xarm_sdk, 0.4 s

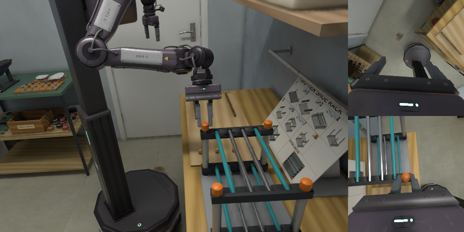R 101 -538 220, -27 -40 -88, -83 56 0, 24. L 371 244 333, 0 0 -100, 0 -100 0, 110. Base. Camera -328 -1053 634, 46 74 -49, 82 -56 -8
right.set_servo_cartesian([101.1, -537.7, 219.9, 180.0, -28.7, -124.1])
right.set_gripper_position(183)
left.set_servo_cartesian([371.4, 244.2, 333.2, 179.9, 0.1, 0.1])
left.set_gripper_position(850)
base.move(0.0, 0.0, 0.0)

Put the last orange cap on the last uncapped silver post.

right.set_servo_cartesian([101.0, -537.9, 210.2, 180.0, -28.6, -124.1])
right.set_gripper_position(124)
left.set_servo_cartesian([371.3, 244.4, 333.1, 180.0, 0.1, 0.0])
base.move(0.0, -0.1, 0.0)
